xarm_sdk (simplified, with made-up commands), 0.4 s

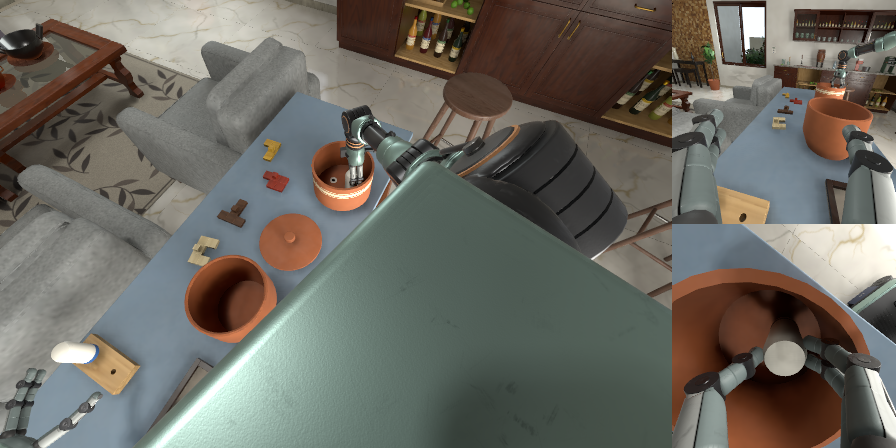R 473 -537 127, 0 -1 -100, -80 61 0, 42, tips 0 -30 145, 12 28 147, -12 30 146. L 487 352 246, 45 -89 -9, -89 -45 2, 126, tips 0 75 145, 12 -74 147, -12 -74 147. Base. Camera 97 -47 915, 32 -34 -88, -73 -68 0
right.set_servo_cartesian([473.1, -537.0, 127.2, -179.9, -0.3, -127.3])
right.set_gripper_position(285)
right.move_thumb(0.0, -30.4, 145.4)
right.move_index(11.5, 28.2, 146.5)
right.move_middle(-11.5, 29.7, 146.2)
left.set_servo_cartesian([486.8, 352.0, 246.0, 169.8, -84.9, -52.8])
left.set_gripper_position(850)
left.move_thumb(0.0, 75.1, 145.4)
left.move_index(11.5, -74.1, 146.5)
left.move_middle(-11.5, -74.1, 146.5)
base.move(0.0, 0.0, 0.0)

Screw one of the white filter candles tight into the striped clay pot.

right.set_servo_cartesian([472.5, -537.0, 126.2, -179.9, 0.1, -163.7])
right.set_gripper_position(185)
right.move_thumb(0.0, -16.7, 142.1)
right.move_index(11.5, 18.8, 144.2)
right.move_middle(-11.5, 18.8, 143.7)
left.set_servo_cartesian([487.0, 351.8, 245.9, 170.7, -84.9, -53.7])
